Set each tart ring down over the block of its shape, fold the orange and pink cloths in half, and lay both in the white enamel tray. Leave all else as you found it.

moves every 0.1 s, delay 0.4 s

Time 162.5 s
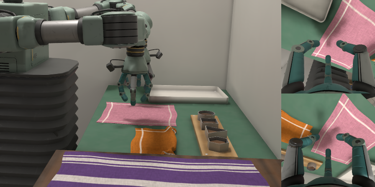C514 R495586580500600500505500600052t500466646i529517647m471517646e484521511 L498586635500600500584500446051t500534647i529483647m471483646e470515698

R498524500 L499525498500501500500
R498537500 L498538498
R499541500 L499541498
R499537499 L499537498
R498528499 L499528498
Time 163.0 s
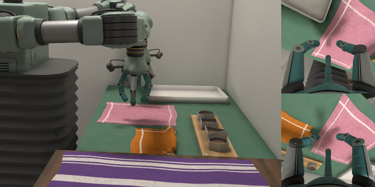C514 R495587580500600500505500600052t500466646i529517647m471517646e484523511 L498587635500600500584500446051t500534647i529483647m471483646e470517698

R498516499 L498517499
hold
R499503499500501500500
hold
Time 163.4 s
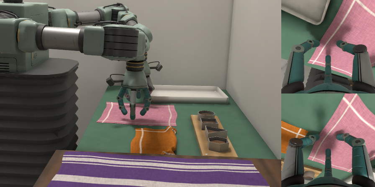C514 R495601580500600499505501600052t500466646i529517647m471517646e484532512 L498601634500600500584500445051t500534647i529483647m471483646e472524697

Ri501501501
Rm500500501 Lm499499501
Rt500508500i493497501m506497501 L499503499t500492500i493504500m506503501
R499503500t500511501i490495501m509495501 L499503498t500488500i490506500m509505501
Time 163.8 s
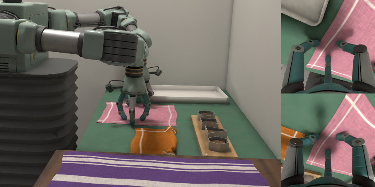C514 R495603581500600500505500600052t500466646i529516646m470517646e484533512 L498603634500600500584499445051t500534646i530483646m471483646e472525697

R499504501t500511500m510494500 L498503497t500488500
R499506502t500512500i500502499m501501499 L499505497t500487500i490506500m498500500
R500507502t500503499i493498498m506498498 L500506498t500498499i498501499m502503499
R501507502t500505498i488496497m510496497 L500506497t500494498i494503498m508507498
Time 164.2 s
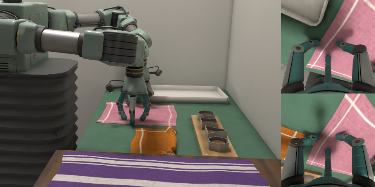C514 R495603581500600500505500600047t500472647i529515647m471516647e484533512 L498603634500600499584500445044t500529647i525485647m473483647e472525696

R500507503t500506496i483493495m514493495 L498506497t500492496i491505495m513511496
R500506502 Lt500491497i490506496m514511496
R502506501m508496497 Li493504497
hold
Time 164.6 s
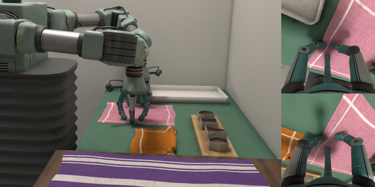C514 R494603582500600500506500600037t500480646i528512646m475512646e484533513 L498603633500600499584499445032t500521646i518490646m476483646e473526696

Rt500501500 Lt500498499i498501499
Ri491499499 Lt500498500m507507498
Rm501499500 Lm506507498
Rt500502500 Li498501500
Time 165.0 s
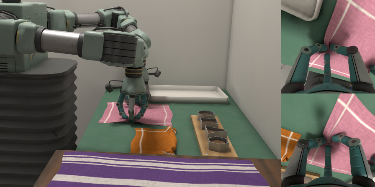C514 R494604583499600500505500600018t500485643i520507643m487507642e484534514 L497603632499600499584500445013t500513643i509495642m484487644e473526695

Ri492499499m502499500 Lt500499500m505504499
R502503498t500504499i490498497m504498498 Lt500497499i496503498m506504497
R501502499t500506498i487496496m507496497 L499501500t500494498i493505496m509506496
R500500499500500500500t500506498i487495495m506496497 L498499500500500500500i492505496m510506495
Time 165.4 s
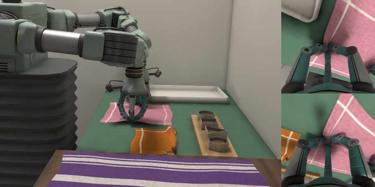C514 R494604583499600500505500600016t500486643i518507643m488507642e484534514 L498604632500600499584500445009t500511643i509495642m487492643e473526695

R498497501i490495497m505497498 L498497499t500494498
R498495502t500505499i493496497m505497498 L497495498i492505496
R498495502 Lt500494497m509504496
Rt500506498i493496497m506496497 Lt500493497
